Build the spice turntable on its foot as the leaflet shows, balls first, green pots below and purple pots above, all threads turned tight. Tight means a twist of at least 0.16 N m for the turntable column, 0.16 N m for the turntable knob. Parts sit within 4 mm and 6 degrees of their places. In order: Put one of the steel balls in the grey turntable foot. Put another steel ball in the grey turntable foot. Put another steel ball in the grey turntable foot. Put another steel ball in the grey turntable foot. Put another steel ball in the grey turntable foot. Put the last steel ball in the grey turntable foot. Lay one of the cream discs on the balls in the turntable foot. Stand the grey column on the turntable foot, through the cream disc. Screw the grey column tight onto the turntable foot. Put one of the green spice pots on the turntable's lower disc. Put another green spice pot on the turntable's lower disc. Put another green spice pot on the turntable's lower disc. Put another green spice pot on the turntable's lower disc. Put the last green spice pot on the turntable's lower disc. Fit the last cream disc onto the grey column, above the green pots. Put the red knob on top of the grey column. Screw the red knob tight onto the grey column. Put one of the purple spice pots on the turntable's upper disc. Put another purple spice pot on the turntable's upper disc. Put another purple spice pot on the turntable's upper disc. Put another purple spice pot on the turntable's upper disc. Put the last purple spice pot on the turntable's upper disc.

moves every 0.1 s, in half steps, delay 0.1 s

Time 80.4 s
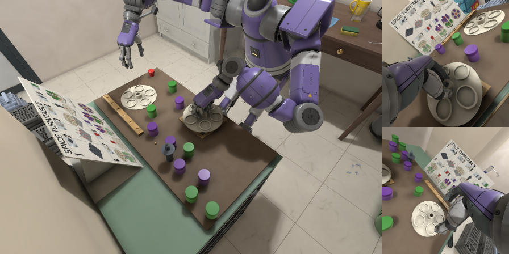C553 R441615426500600500459500409074t515504624i524591625m507595625r490541566e462579521 L509649382501600499591500541027t515475624i524434625m506434625r489457556e590628353

R539514402500492500500t500505500i500496500m500495500 L500454500500500500500t500504500i500496500m500496500
R540516401499490501500t500501500i500499500m499500500 L501430496t500503500i500496500m500496500r500501502
R540516401499490501500t500505500i500496500m500499500r500500499e488490410 L504412493t500501500r500501505e471450478
R538516404499490501500t500501500i500499500m500497500r500499500e494490410 L508404486500502500500t500505500i500493500m500493500e485426469
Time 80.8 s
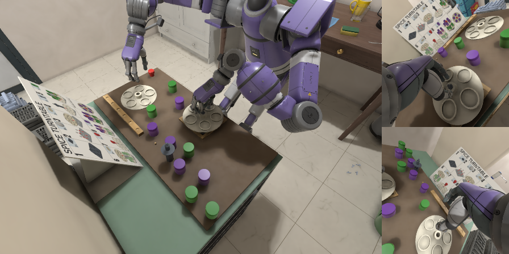C553 R449618405500600501465501406061t515509624i524585625m506586625r490541566e457577503 L509640381501600499591500540034t515478624i524430625m506430625r489457556e587624352

R539514402499490499500t500504500i500499500m500497500r500500499e499494407 L513402477t500507500i500492500m500492500r501501506e503408465
R539516405499490499500t500499500i500501500r500500501e504500408 L523412458r501501505e530416468
R540516404499490501500e511502406 L533426441503502500500r501501504e552440477
R540516404499490501500e516504406 L543454425r500501503
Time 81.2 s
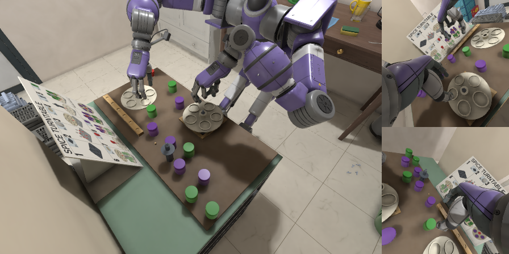C553 R457621385501600501472501404056t515512624i524583625m506584625r490540565e457575482 L512620376501600499592500540047t515484624i524422625m506422625r490459563e587607345

R540516401499490501500e522508403 L549476415500502500500
R540514401499490501500e532510404 L552492409500502500500
R540516401500492500500e539512402 L553500408500502500500
R539514402497492500500e545514405 L552500406500502500500e582498511
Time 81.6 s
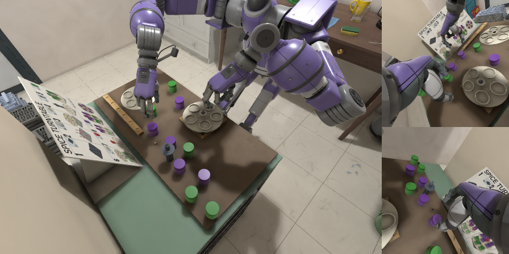C553 R465625364500600501479501402058t515510624i524583625m506584625r490540566e461577462 L522614359501600500592499538049t515485624i524421625m506421625r490460566e605603343

R538516407497492500500e551518410 L552502406500502500500e573500513
R532512415497492500500e552518417 L552500406500502500500
R529510428499494501500e553514429 L552500409500502500500
R522508444499496501500 L551498413
